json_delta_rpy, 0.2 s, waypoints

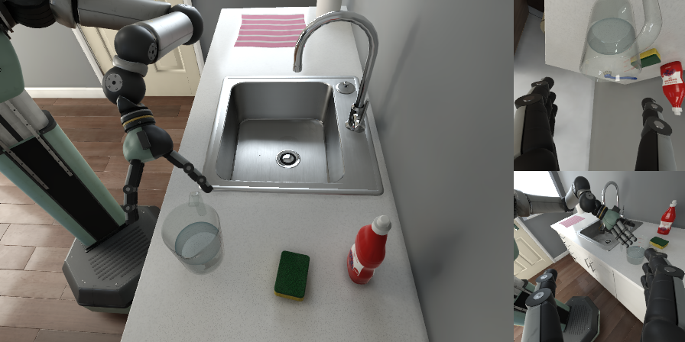R 500 -89 1248, -11 92 -36, 99 7 -12, 126, tips 0 -75 145, 23 74 147, 0 74 147, -23 74 147. L 614 215 1118, 76 -22 -62, 28 96 0, 126, tips 0 76 145, 23 -74 147, 0 -74 147, -23 -74 147. Camera 987 149 1608, -49 38 -78, 66 75 -5

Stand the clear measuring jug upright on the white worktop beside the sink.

{"right": {"position": {"x": 0.3, "y": -0.1, "z": 0.0}, "rotation": {"roll": 0.0, "pitch": -0.1, "yaw": 0.0}}, "left": {"position": {"x": -1.2, "y": -5.7, "z": 23.1}, "rotation": {"roll": -0.1, "pitch": -0.4, "yaw": -1.5}, "thumb": {"thumb_x": 0.0, "thumb_y": -0.7, "thumb_z": -0.6}, "index": {"index_x": 0.0, "index_y": 0.1, "index_z": 0.1}, "middle": {"middle_x": 0.0, "middle_y": -0.7, "middle_z": 0.1}, "ring": {"ring_x": 0.0, "ring_y": 0.1, "ring_z": 0.1}}}
